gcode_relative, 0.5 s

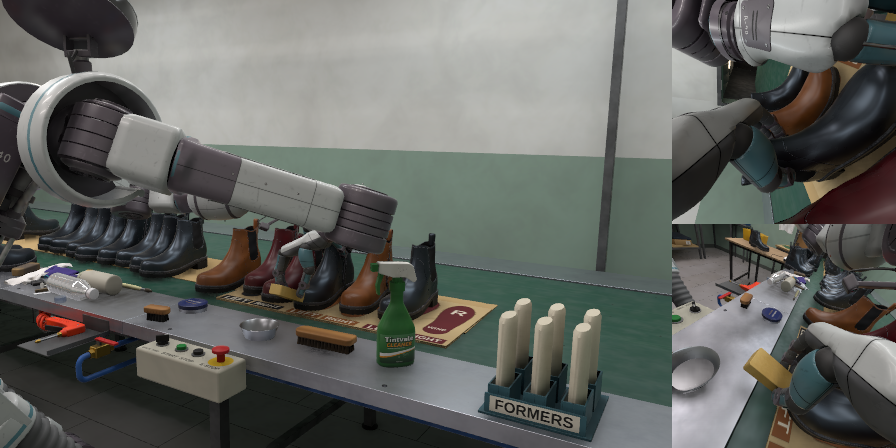R 630 -84 823, -22 -4 -98, -21 98 0, 33, tips 23 31 153, 30 84 155, 6 83 154. L 837 -39 888, 65 11 -75, -19 98 -1, 43, tips 20 -26 153, 30 -90 155, 6 -89 154. Base. Camera -403 -1236 1253, 71 68 -16, 69 -72 1

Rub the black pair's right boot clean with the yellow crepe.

T1 G91 G1 X3.5 Y-13.7 Z-1.1 A0.0 B0.0 C0.0 S17.6
T2 G91 G1 X0.0 Y0.0 Z0.0 A0.0 B0.0 C0.0 S28.2
